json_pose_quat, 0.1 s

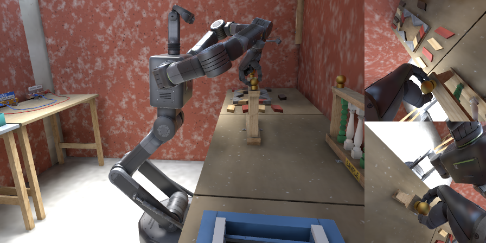R 410 -155 1090, 38 27 -88, -92 10 -37, 29, tips 15 24 124, 24 69 126, 6 69 125, -10 40 62, -21 39 56. L 412 247 1090, -31 -36 -88, 0 -93 38, 29, tips 15 -24 124, 24 -68 125, 6 -68 124, -10 -40 60, -21 -40 55. Base. Camera 368 -1399 1267, -22 94 -27, 98 21 -6
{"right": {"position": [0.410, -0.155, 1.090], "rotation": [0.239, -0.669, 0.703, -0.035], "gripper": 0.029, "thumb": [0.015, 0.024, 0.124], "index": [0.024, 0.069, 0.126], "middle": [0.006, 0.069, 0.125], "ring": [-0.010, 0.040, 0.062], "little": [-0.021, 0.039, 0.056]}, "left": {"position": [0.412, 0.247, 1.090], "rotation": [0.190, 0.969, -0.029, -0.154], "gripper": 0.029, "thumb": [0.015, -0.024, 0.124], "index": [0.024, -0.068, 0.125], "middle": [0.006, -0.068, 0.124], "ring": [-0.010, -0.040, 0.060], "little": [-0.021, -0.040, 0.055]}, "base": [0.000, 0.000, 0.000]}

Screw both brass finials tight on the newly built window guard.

{"right": {"position": [0.409, -0.154, 1.091], "rotation": [0.228, -0.509, 0.826, -0.085], "gripper": 0.014, "thumb": [0.016, 0.038, 0.121], "index": [0.023, 0.059, 0.124], "middle": [0.006, 0.062, 0.123], "ring": [-0.010, 0.040, 0.059], "little": [-0.020, 0.039, 0.054]}, "left": {"position": [0.413, 0.247, 1.090], "rotation": [0.158, 0.948, -0.207, -0.185], "gripper": 0.014, "thumb": [0.017, -0.045, 0.118], "index": [0.022, -0.059, 0.123], "middle": [0.006, -0.060, 0.122], "ring": [-0.010, -0.041, 0.058], "little": [-0.021, -0.041, 0.053]}}
